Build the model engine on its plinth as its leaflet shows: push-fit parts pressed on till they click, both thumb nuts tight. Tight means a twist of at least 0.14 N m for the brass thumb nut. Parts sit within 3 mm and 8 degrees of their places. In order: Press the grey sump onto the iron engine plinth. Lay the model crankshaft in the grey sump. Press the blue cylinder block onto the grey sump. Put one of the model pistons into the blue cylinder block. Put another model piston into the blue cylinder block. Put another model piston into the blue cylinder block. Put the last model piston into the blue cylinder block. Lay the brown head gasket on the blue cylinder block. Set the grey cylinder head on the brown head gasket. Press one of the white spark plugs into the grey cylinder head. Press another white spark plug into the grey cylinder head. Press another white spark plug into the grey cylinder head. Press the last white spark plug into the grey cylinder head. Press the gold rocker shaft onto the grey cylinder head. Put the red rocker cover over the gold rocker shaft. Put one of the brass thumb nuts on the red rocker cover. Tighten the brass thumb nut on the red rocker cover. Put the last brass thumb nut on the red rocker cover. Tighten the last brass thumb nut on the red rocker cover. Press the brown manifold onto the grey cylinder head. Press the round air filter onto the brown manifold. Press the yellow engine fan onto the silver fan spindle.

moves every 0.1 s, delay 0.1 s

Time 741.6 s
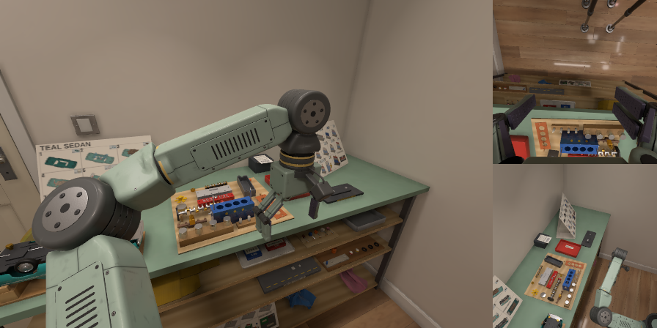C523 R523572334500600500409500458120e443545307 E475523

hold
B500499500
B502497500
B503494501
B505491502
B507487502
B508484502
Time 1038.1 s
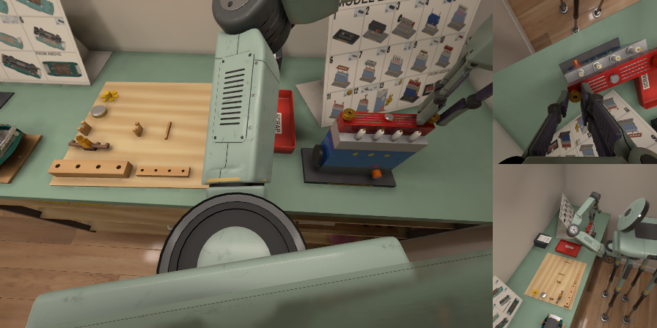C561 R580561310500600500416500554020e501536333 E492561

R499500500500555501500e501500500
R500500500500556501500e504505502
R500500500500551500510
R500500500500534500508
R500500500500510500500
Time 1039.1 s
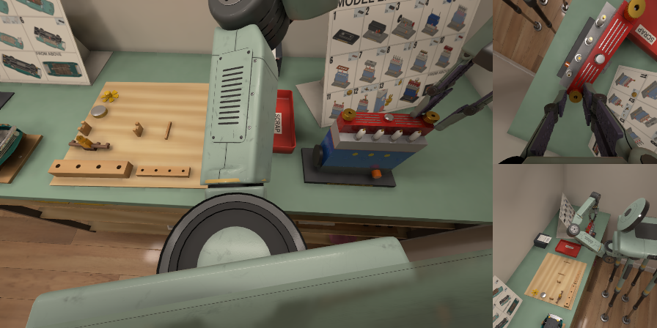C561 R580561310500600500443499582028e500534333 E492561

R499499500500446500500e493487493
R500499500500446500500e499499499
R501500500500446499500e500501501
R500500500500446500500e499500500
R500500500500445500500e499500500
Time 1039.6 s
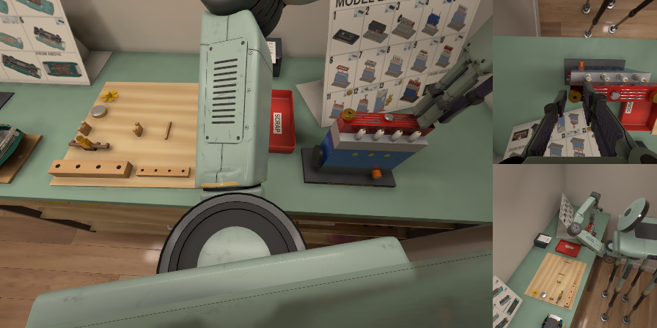C561 R580561310500600500400500492028e497527329 E492561

R500501500500446500500e498499499
R500500500500444500500e498499500
R500500500500445500500e500503502
R500500500500445500500e501505503
R500500500500445500500e498499499
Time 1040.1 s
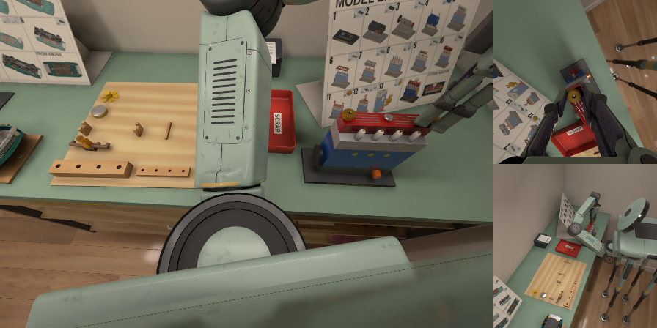C561 R580561310500600499456499410028e496527329 E492561

R500500500500446500500e498497498
R500500500500444500500e500500500
R500500500500445500500e500501501
R500500500500445500500e500500500
R500500500501445500500e501502501
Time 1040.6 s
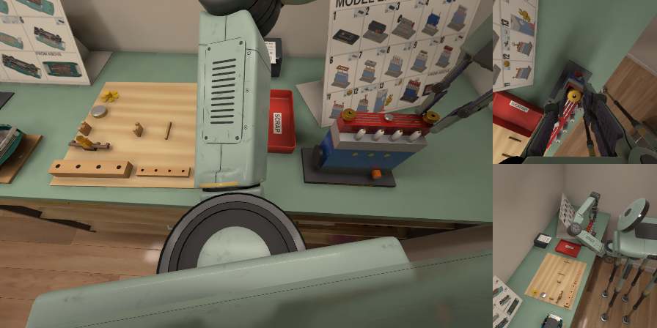C561 R580561310500600499555499416028e496527329 E492561

R500500500500445500500e500499499
R500500500500449500485e500498499
R500500500500470500500
R500501500500492500500
hold
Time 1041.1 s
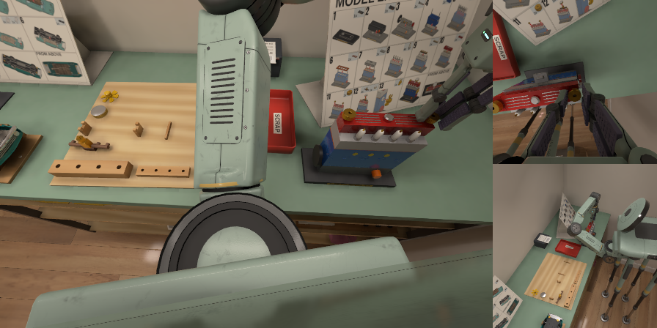C561 R580561310501600500598499480022e496527329 E492561

hold
hold
hold
R500500500500523500490e506514508
R500500500500546500500
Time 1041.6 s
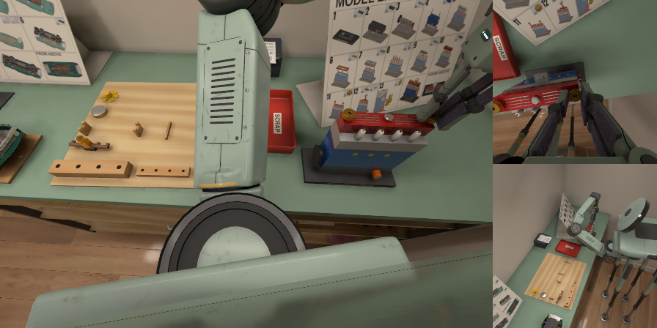C561 R580561310501600500597500475020e496527329 E492561

R500500500500555500500
R500500500500555500500e507513506
R501500499500555500500e504507503
R500500499499554500500e502503501
R500500499499555500500e501501500
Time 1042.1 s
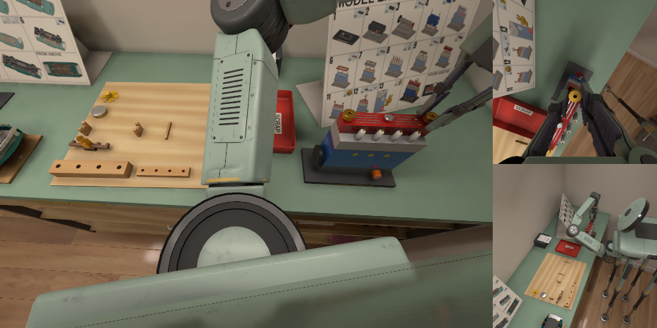C561 R580562310501600500530500404020e500536333 E492561

R500500499500556500500e501500500
R500500499500556500500e501500500
R500500499500555500500e500498499
R500500498500554500500e500498499
R500500498500555500500e500498499
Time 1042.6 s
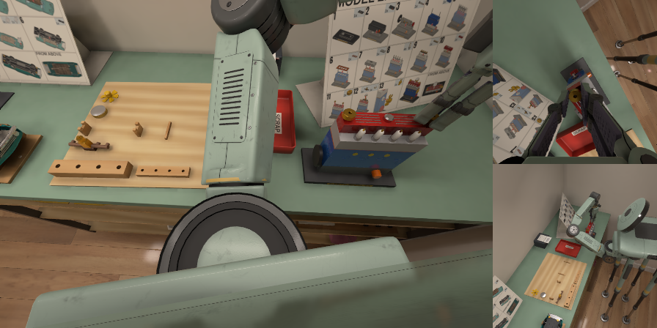C561 R580561310500600500441500419020e501536333 E492561

R500500498500554501500e501498499
R500500499500554501500e503503501
R499500499499555500500e501501500
R499500499499556500500e498497499
R499500499500555500500e501500500
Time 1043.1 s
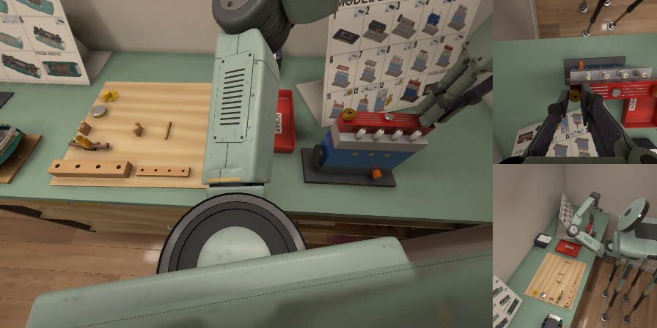C561 R580561310500600500402500521020e501536333 E492561

R499500499500552501500e500498499
R499500499500541501500
R500500500500528500500e502504502
R500500500500517500500
R500500500500509500500e498496498
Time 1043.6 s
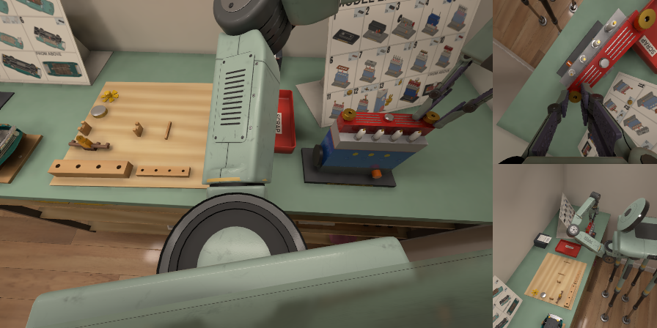C561 R580561310500600500442500582020e501536334 E492561

hold
hold
hold
R500500499500506500500
R500500499500511500500
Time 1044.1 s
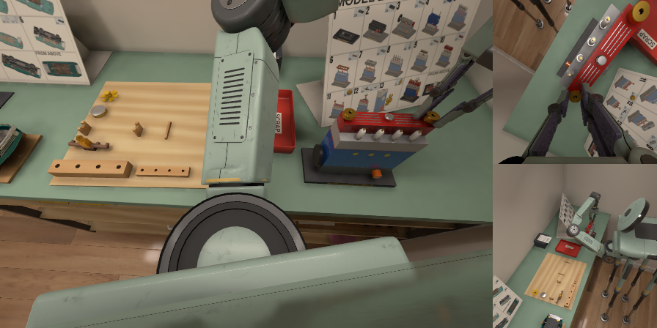C561 R580561310500600500448500585020e501535333 E492561

R499500500500509500500
hold
hold
R500500500500500501512
hold
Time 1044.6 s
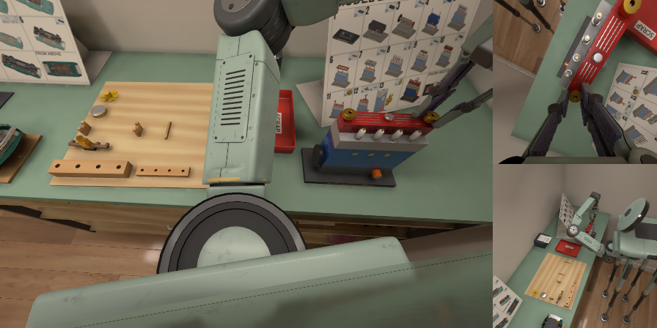C561 R580561310500600500456500590020e501537334 E492561

hold
hold
hold
hold
R499488500500498499500
R496477501500493499500
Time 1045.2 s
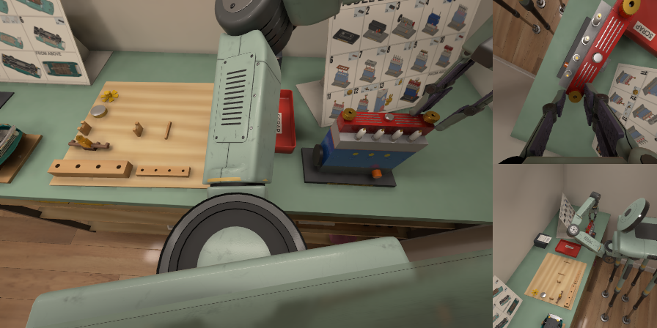C561 R580561310499600500456499590032e502536334 E492561

R486479507500482500503
R475488514500471501500
R466497519500463500500
R460502522500458500500
R458505523500455500500e447491487
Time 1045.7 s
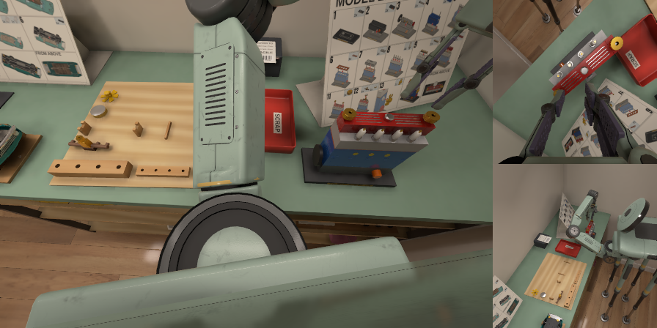C561 R570553315500600500424500565035e490530331 E492561

R459507523500455500500e450491484
R460509522500456500500e454493482
R459510523500455501500e455494479
R459510522499456501500e459494476
R459510522500455500500e461498476
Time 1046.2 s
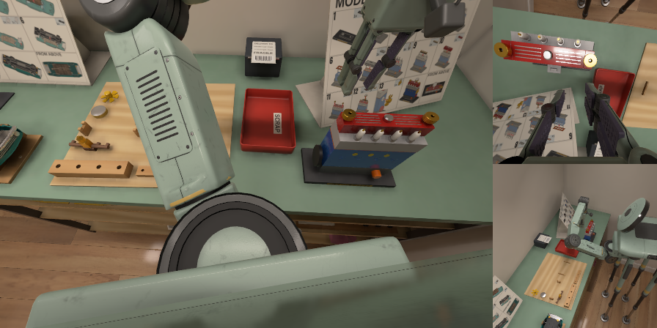C561 R548558328500600500401500485035e463527322 E492561

R459510521500455500500e465509484
R458511521500455500500e467509483
R458511520500456501500
R458511518500455501500
R459511517500456500500e474509480
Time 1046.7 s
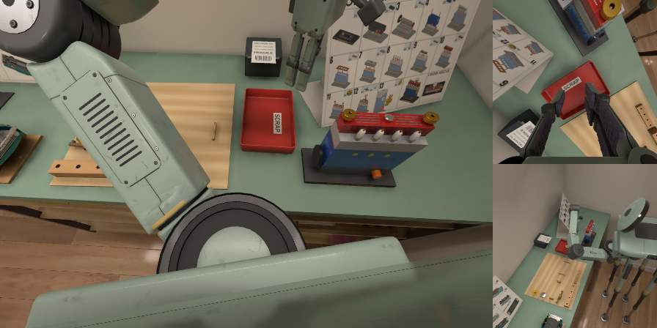C561 R524564339500600499448499415035e443528309 E492561

R457511517500455500500e475511481
R456511517500456501500
R456511515500456501500
R456511513501455501500e480508478
R456511512501455501500e482510480
